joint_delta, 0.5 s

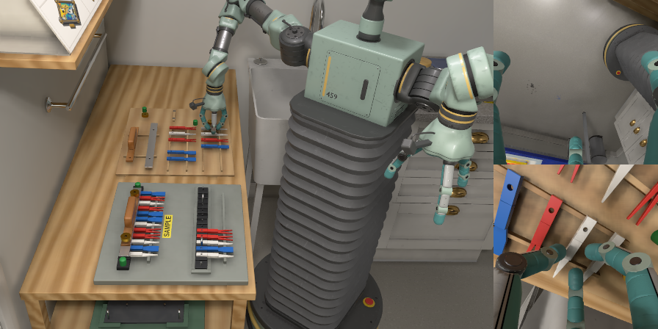R joints 69 120 -123 130 -134 52 -36, 67 -510 847, 0 0 -100, -76 -65 0, 25, tips 0 -21 147, 18 10 147, -17 10 147. L joints 131 46 -114 74 -112 130 -112, 511 366 1260, 0 0 -100, 0 -100 0, 142, tips 0 82 147, 71 -41 147, -71 -41 147. Torso joints 423. Base. Camera 1352 494 1818, -69 -45 -57, -59 81 7

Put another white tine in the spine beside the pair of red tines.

R523480455484469483533499i500500500m501500500 B500500500
